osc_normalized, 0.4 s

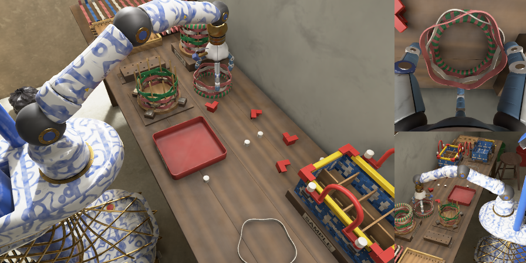R 671 136 58, 3 0 -100, 48 88 1, 141, tips 0 -82 146, 77 46 142, -55 34 147. Base. Camera 195 -593 757, 29 56 -77, 88 -48 -1

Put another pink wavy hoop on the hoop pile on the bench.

[-0.006, 0.004, 0.315, 0.000, 0.000, 0.000, -1.00, 0.000, -0.069, -0.033, 0.085, 0.034, -0.060, -0.112, 0.058, -0.013, 0.000, 0.000, 0.000]
